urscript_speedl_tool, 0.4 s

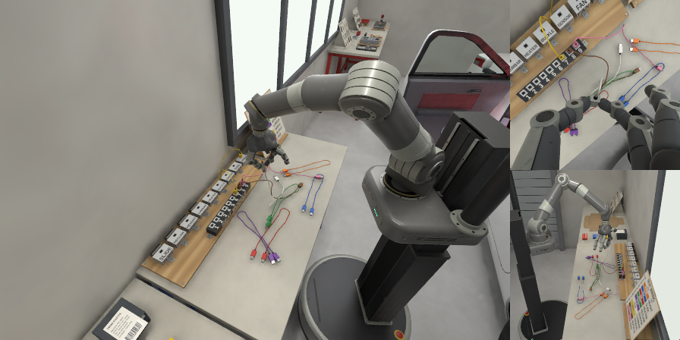R 30 672 828, 7 98 17, 93 -13 35, 12, tips 0 -20 176, 30 94 176, 0 16 178, -30 94 176. Base. Camera 951, 0 65 76, 100 1 0

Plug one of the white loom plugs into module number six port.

speedl(in_tool([0.053, -0.138, 0.132, 0.30, 0.73, -0.60]), a=5)
rq_move(255)
set_thumb([0.000, 0.000, 0.000])
set_index([0.000, 0.000, 0.000])
set_middle([0.000, 0.000, 0.000])
set_ring([0.000, 0.000, 0.000])
set_base([0.000, 0.000, 0.000])
